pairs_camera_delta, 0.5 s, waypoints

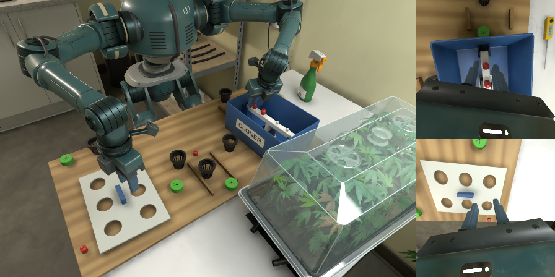R -197 108 639, -1 73 68, 75 46 -48, 34. L 175 -132 949, -12 44 89, 95 -21 23, 30. Base. Camera 681, 1 -73 -68

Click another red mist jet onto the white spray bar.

R: position x=+0 y=-1 z=+0 | L: position x=-61 y=-3 z=-63 rotation rx=-5.4 ry=-4.3 rz=-7.5 | base forward=+0 left=+0 turn_left=+0.0
